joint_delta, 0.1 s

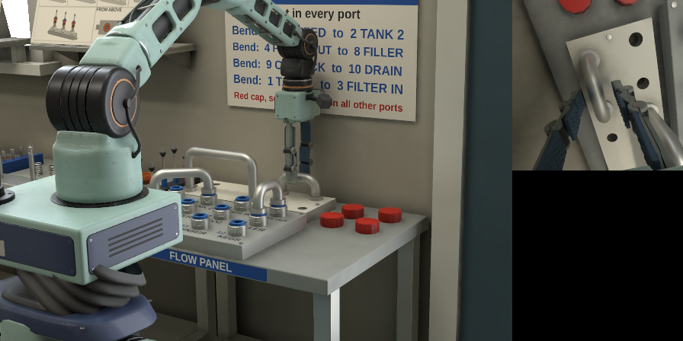R joints -10 57 -14 63 14 62 85, 668 28 80, -1 0 -100, -100 0 1, 44. Torso joints 357. Base. Camera -889 -911 527, 81 54 -24, 55 -83 -2

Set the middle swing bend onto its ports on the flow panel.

R500501500503501495499500
